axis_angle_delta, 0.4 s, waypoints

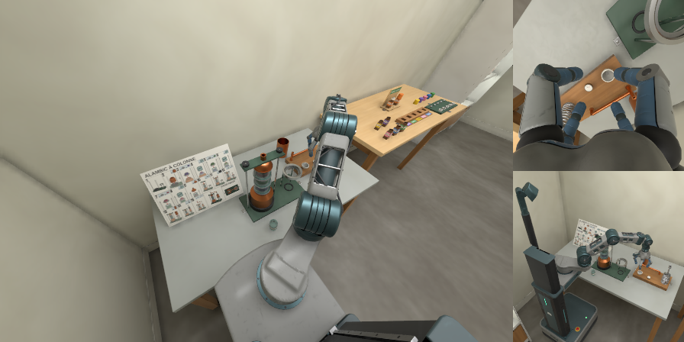R 449 -531 205, -1 1 -100, 99 11 0, 78, tips 0 -48 158, 48 0 158, 0 48 158, -48 0 158. Base. Camera 8 123 837, 57 -34 -75, -51 -86 0

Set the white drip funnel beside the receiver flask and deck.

position: 4.0 0.7 -7.4; rotation: 0.00 -0.02 1.00 30.7; gripper: 7.7; index: 0.0 0.0 0.0; middle: 0.0 0.0 0.0; ring: 0.0 0.0 0.1
base: 0.0 0.0 0.0
